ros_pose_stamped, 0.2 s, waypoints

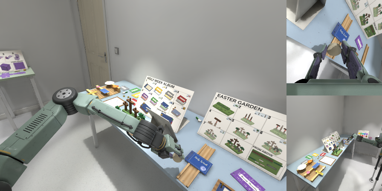R 820 -209 919, 61 -22 -76, 45 -70 56, 42. Base. Camera 414 -411 1439, 61 64 -46, 73 -68 2
pose: {position: {x: 0.8202, y: -0.2094, z: 0.9193}, orientation: {x: 0.881, y: 0.322, z: 0.266, w: 0.220}}
gripper: {position: 0.0421}
base: {forward: 0.0000, left: 0.0000, turn_left: 0.000}

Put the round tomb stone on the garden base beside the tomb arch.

pose: {position: {x: 0.8192, y: -0.2093, z: 0.9193}, orientation: {x: 0.891, y: 0.286, z: 0.282, w: 0.215}}
gripper: {position: 0.0330}
base: {forward: 0.0002, left: -0.0001, turn_left: 0.000}
